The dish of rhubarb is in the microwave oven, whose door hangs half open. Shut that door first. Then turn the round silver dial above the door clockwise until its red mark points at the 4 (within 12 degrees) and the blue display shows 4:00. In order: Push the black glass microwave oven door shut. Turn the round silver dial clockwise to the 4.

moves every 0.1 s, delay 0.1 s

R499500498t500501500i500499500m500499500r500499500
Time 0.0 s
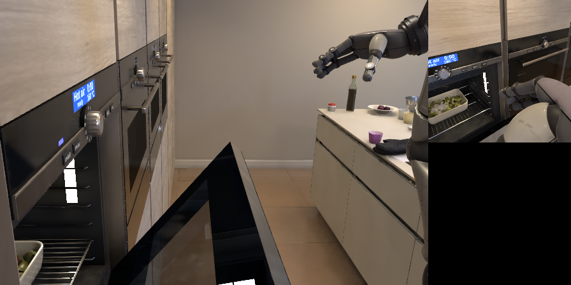C517 R553518413432560458443493581081t513490603i518589604m503590605r489590602e613561442

R497506500502499500500t500509501i500491501m500491500r500491500
R494515504504498501500t500511501i500486501m500488500r500488500
R491529509508495503500t500514501i500487501m500488500r500489500
R488543514513492504500t500512500i500488500m500488500r500488500
R488555517518489505500t500512500i500489500m500488500r500488500
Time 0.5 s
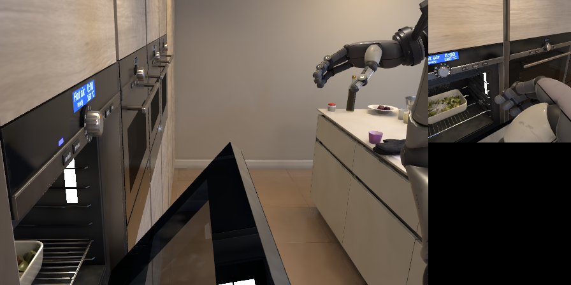C517 R550529417433562460438483577053t513507605i518570606m503573605r490573602e611570448

R488564519522486506500t500512500i500490500m500488500r500488500
R490569519525484508500t500511500i500488500m500488500r500488500
R492571518528483509500t500510500i500494500m500489500r500489500
R493572517529483509500t500505500i500493500m500495500r500495500e459599497
R494572516530484510500t500503500m500496500r500496500e469601485
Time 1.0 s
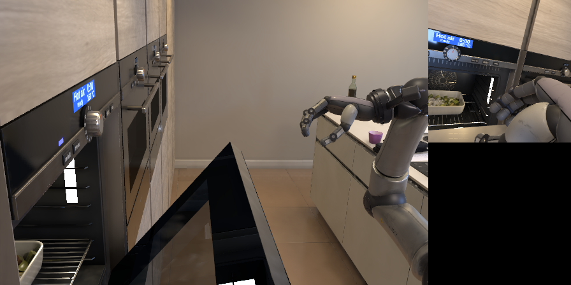C517 R547554425434567468428454552026t513520605i518558606m503558605r490558602e597606456

R495573517530485510500m500499500e484601474
R496574518529486510500t501507498i500495498m500496499e499599463
R496574518528488510500t500502500i500500499m500499500
R494574517527489510500i500501500
R490570514525491509500
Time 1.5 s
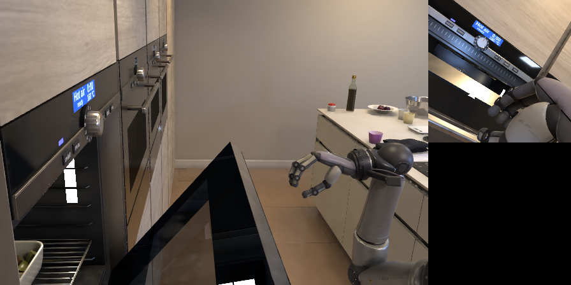C517 R545585433429568482430430513019t513523604i518554605m503555605r490556602e593646440

R485563510522492507500
R480548505516495505500
R475529500
R474509496
R475494495502500501500
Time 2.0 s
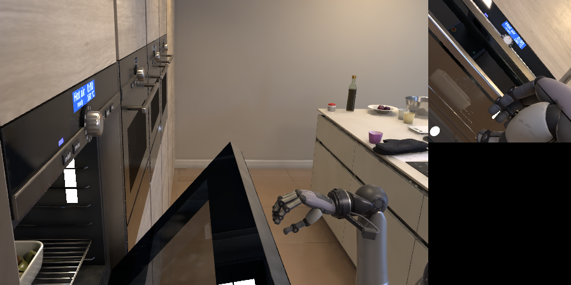C517 R537603436425566491435425493020t513523605i518555605m503555605r490556602e595662423

R477484495
R478479496500501502500
R476476495e484484517
R471473494500501502500m500505501
R464470492500501502500
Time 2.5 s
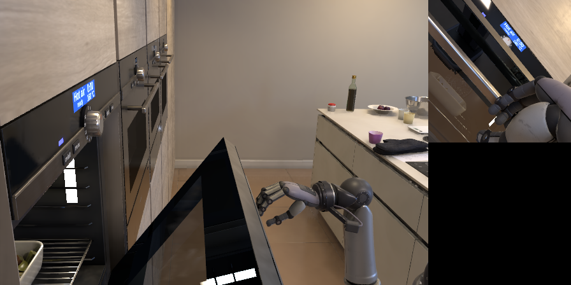C517 R527595435424564492436423493019t513523605i518555605m503552604r490556602e590656430

R457466491500502503500m500506502
R451464491500502503500m500507502
R447465491500502504500
R449469491m500506501
R455474493500502503500m500505501e508457533
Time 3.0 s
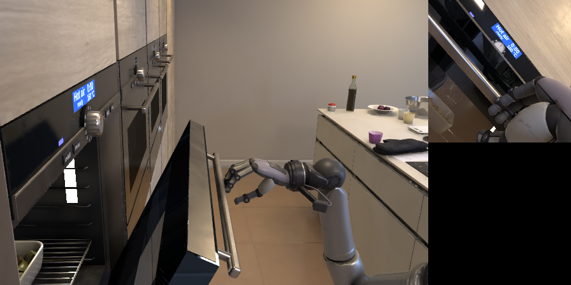C517 R508581432421561493439421495021t513523605i518555605m503556605r490556602e581642439

R461478494500502503500e536439546
R461480495500502503500e549418549
R456480493500501504500e541401538
R451480489
R451483487500500503500m499503501
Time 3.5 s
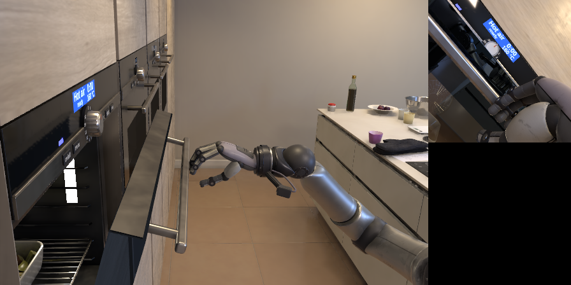C517 R491572432419558496442419497021t513523605i518555605m503556605r490556602e596609456

R457486488500500503500
R465490490m500502501e487455493
R472492493500500502500m500501500e483470492
R475493494e484480493
R477494495500500502500m500500499e484484493
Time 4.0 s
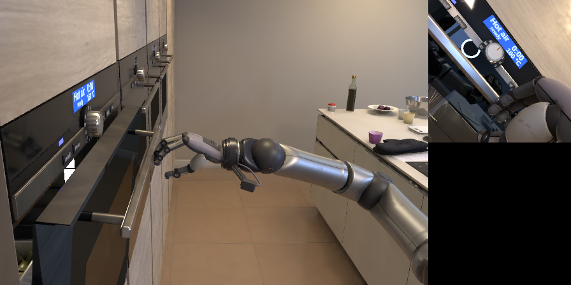C517 R476568429417556496444417497022t513523605i518555605m503558606r490556602e591589454

R479495495e484488493
R482496495m500498500e485493494
R485497496
R488497497500501501500
hold
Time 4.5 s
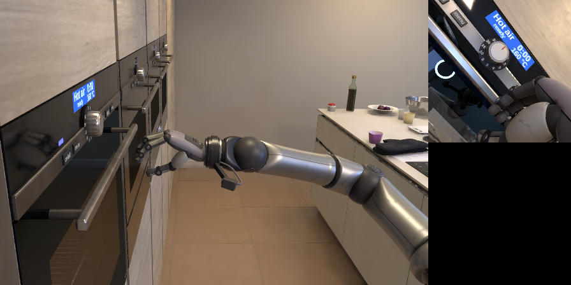C517 R467567428416555496445416497021t513523605i518555605m503556606r490556602e585585451

hold
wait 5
R501499498
hold
hold
R505491496505498504500t500493500i500507500m500507500r500507500
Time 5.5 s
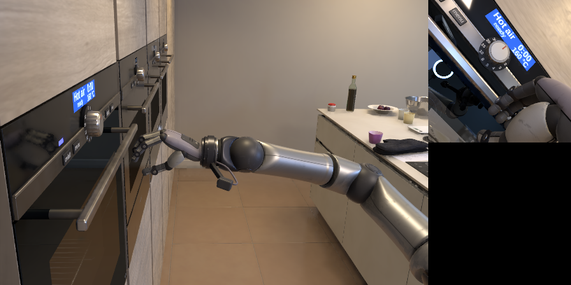C517 R467566428416555496446416498021t513523605i518555605m503556606r490556602e585584451

R510484494511496507500t500485500i500516500m500514500r500513500e503507503
R511477490517495512500t500483500i500518500m500517500r500518500
R510473487522493515500r500512500
R505472483525492517500r500507500
R501472482526492518500
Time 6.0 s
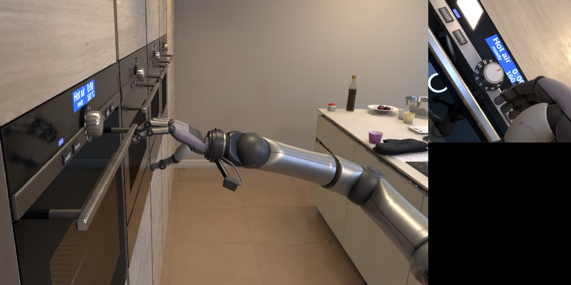C517 R470557424409541501460412473057t513505605i518574605m503574606r489574603e586585451

R497475481526492519500
R493477481526492519500
R488479482526492519500
R483481482525492518500
R477484484525492517500e474484482
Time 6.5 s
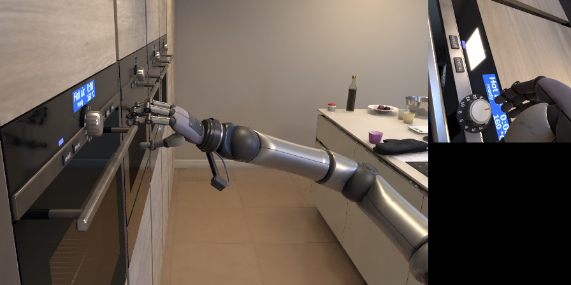C517 R466547417401516501487422438058t513504605i518575605m503574606r489575603e580582448

R472487486523492516500e470482477
R472492490518494513500e470485477
R474495493
R479497496505499504500
R484498497
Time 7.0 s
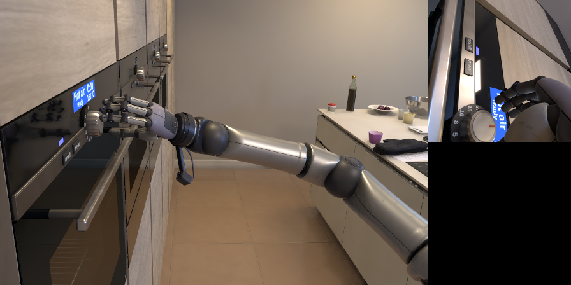C517 R455544414400501495503438422058t513504605i518575605m503574606r489575603e568576440

R491499498501500501500
hold
hold
hold
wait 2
R500499498t500503500i500496500m500496500r500497499
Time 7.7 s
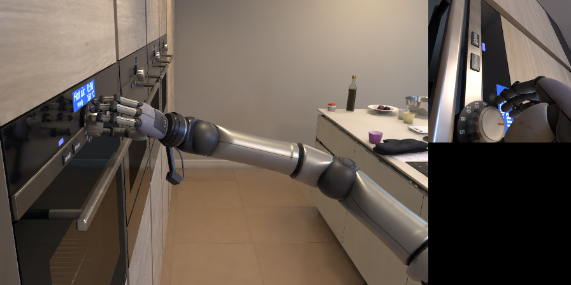C517 R452543414400500495504439421058t513504605i518575605m503574606r489575603e566576438

Rt500511500i500488500m500488500r500489499
R499500499i500488500m500488500r500488500
Rt500510500i500494500m500494500r500493500
R500500499t500498500i500496500m500496500r500495500
Rt500506499i500495499m501497499r500495500
Rt501520496i500488498m501494498r500495500
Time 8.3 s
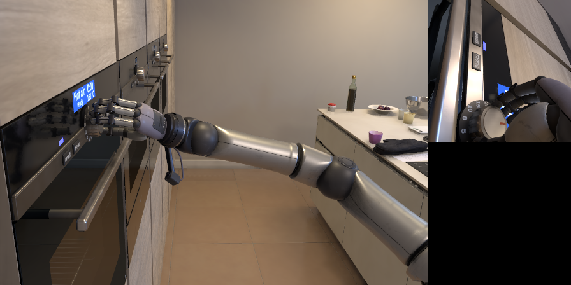C517 R452544414400500495504439421038t513513605i518563606m503563606r489562602e565576438

R500500499497500500500t503532490i499483495m501491497
R501499499487500499500t503529491i499484496m500492497
R501498498476500498500t502527492i499483496m500489497r500496500e500515507
R501498498470500498500t502523494i500485497
R501498498468500498500t501519495i500487497m500492498e496526507
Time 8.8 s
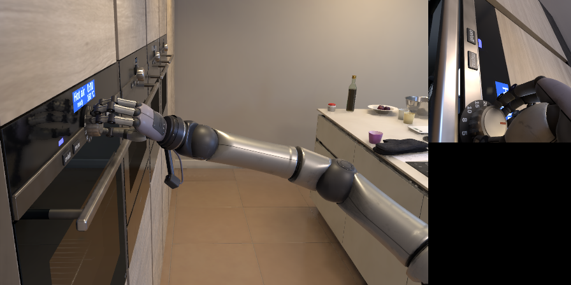C517 R452544414400500495503426432034t513516605i518561605m503561605r489556602e565580439

R501498498468500498500t501515497i499490498m500494499e495525505
R501499498468500498500t500511498i499493499m500496499
R501498498466500498500t500509498i499495499e499507501
R501499498463500497500t500507499i500496499m501498499e500494498
R501499499459500496500i500497500m501498500e499484495
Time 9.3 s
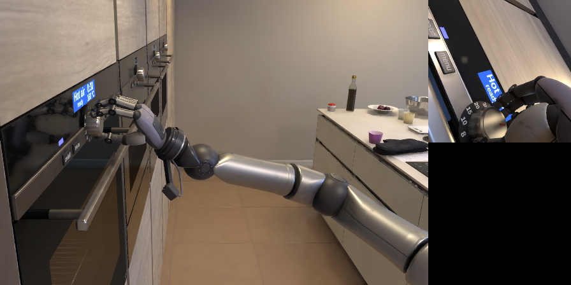C517 R452543413400499495502404473035t512513604i518560605m503560605r490555602e564586441

R501499499454501496500t502512498i500495499m501497499e498479491
R501499499445501495500t503517497i499493498m500495499e496474486
R500499500437501495500e493475482
R501499500433501495500t503516498e490475479
R501499500431501495500t503517497i500492499
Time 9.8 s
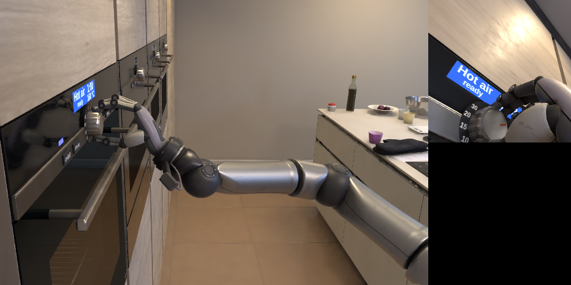C517 R452543414400500494498411546035t512513604i517560605m503561605r489555602e562577435

R501499500430501495500
R501500500434501495500
R501500499444501496500t503515498i500493499
R501500498458500497500t503514498
R501499498475500498500t503512499i499493499
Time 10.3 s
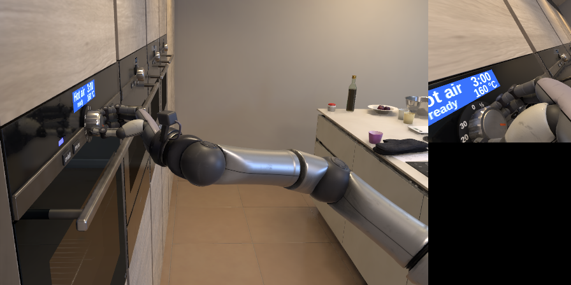C517 R452543414400500496496482598034t512514604i518561606m503561606r489555602e557573428

Rt502510499i499494499m500496499
Rt501509499
R500499498t501508499i500495499
Rt501507499m501497499
Rt501505499i500496499
R501499498t500502500i500498500m500499500
R503499498t500499500i500501500m499500500r500501500
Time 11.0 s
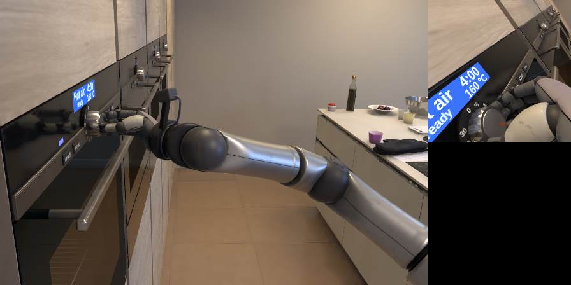C517 R452543414400500496496497600036t513513605i518562606m503561606r489555602e556572426

R508499499t500498500i500502500m499502500r500502500
R514499499t500497500i500503500m500503500r500504500
R524499500502500498500t500496500i500504500m500504500r500505500
R534499501505499495500t500491500i500511500m501511500r500514500
R539500503509498491500t500486500i500516500m501516500r500521500
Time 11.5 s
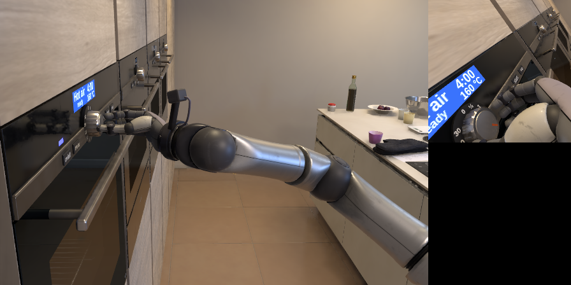C517 R458543414400502495495495600047t513508605i518568606m502568606r489562602e560573431

R540502503512497487500t500489500
R538503502514496485500m500507499r500511500
R536504501516496484500i500501499
R534505500516496483500r500502500
R533507500516496483500t500501500
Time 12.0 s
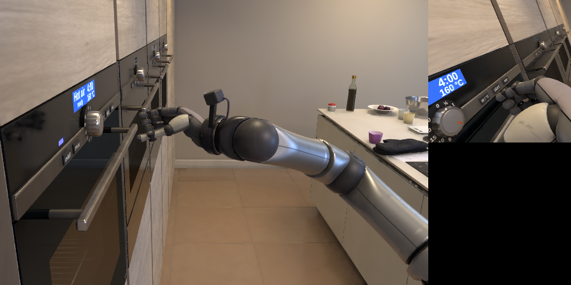C517 R474546415403524493488478597071t513497605i518580605m503580605r489581602e570573440

R533509500516496483500
R532511501516496483500
R530513501514497485500
R527513500512497488500
R519510499508498492500
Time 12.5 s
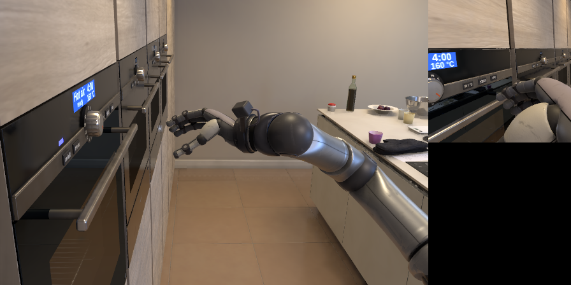C517 R487551416411546496476463590070t513498605i518580605m503581605r489581602e578575445

hold
hold
R501500499500500499500
hold
hold
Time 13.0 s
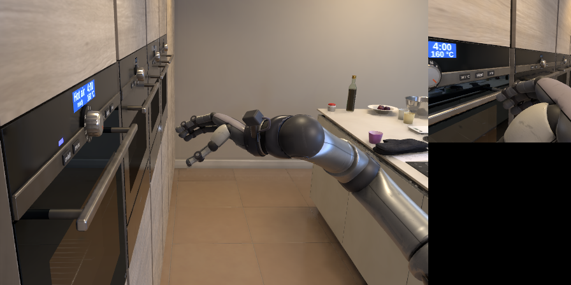C517 R489553416413550496474461588070t513498605i518580605m503581605r489581602e579576446

hold
hold
hold
hold
hold
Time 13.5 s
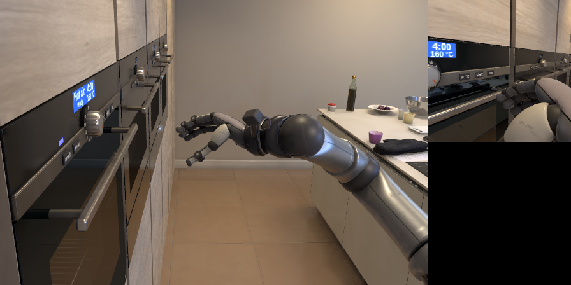C517 R489553416413550496474461588070t513498605i518580605m503581605r489581602e579576446

hold
hold
hold
hold
hold
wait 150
done
